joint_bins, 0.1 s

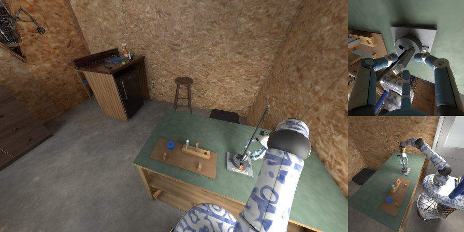R joints 13 52 -21 66 32 90 83, 545 -129 936, -21 43 -88, -53 -81 -26, 43, tips 0 -29 146, 25 15 146, -26 15 147. Torso joints 523. Base. Camera 21 179 1558, 72 25 -64, 33 -94 0

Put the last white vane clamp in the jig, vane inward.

130 129 128 122 128 133 129 78 128 128 128 128 128 128 128 128 128 128 128 128 128
